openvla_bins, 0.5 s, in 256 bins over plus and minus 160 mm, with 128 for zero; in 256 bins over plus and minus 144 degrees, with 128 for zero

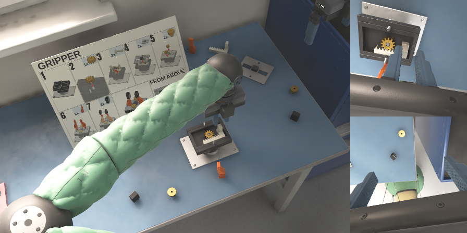R 392 -222 895, 8 52 85, 88 -45 19, 110. L 127 7 975, 8 52 85, 94 -33 11, 22. Camera 969, -8 -51 -85

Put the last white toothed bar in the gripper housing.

128 128 129 128 128 128 255 141 36 173 129 134 138 59
